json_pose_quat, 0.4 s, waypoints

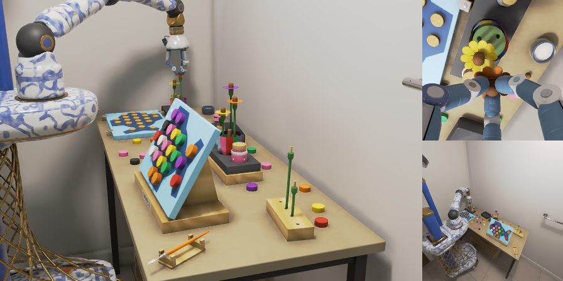R 583 359 195, 6 -2 -100, 99 -11 6, 9, tips 0 -13 146, 11 6 146, -11 6 146. Base. Camera 145 -1608 535, 26 92 -30, 96 -28 -1
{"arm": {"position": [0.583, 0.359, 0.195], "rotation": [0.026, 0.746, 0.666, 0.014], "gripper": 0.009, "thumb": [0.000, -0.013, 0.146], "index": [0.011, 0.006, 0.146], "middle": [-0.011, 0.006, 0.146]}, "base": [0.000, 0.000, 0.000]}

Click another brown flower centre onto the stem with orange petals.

{"arm": {"position": [0.583, 0.359, 0.194], "gripper": 0.000, "thumb": [0.001, 0.000, 0.139], "index": [-0.004, -0.002, 0.137], "middle": [0.004, -0.003, 0.136]}}
